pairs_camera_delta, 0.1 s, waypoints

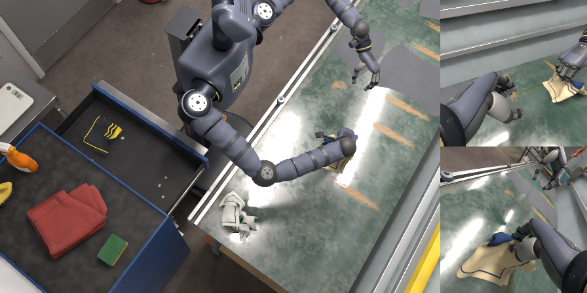R 482 -13 1593, 1 39 92, 45 -82 35, 0, tips 15 45 122, 21 59 125, 5 59 125, -13 53 122, -28 55 110. L 584 -259 1605, -22 74 63, -79 -51 33, 41, tips 15 -19 125, 21 -74 126, 4 -75 126, -13 -76 122, -27 -78 109. Base. Camera 1581, -2 -38 -92

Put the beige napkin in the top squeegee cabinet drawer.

R: position x=-1 y=-15 z=-37 thumb thumb_x=+4 thumb_y=+26 thumb_z=-14 index index_x=+0 index_y=-17 index_z=-8 middle middle_x=+0 middle_y=-9 middle_z=-4 ring ring_x=+0 ring_y=+0 ring_z=+0 little little_x=+0 little_y=+1 little_z=+0 | L: position x=-2 y=-4 z=-5 rotation rx=+3.1 ry=+1.2 rz=-2.2 grip=-1 thumb thumb_x=+0 thumb_y=-1 thumb_z=+0 index index_x=+0 index_y=+1 index_z=+0 middle middle_x=-1 middle_y=+1 middle_z=+0 ring ring_x=+0 ring_y=+1 ring_z=+0 little little_x=+0 little_y=+0 little_z=+0 | base forward=+0 left=+0 turn_left=+0.0
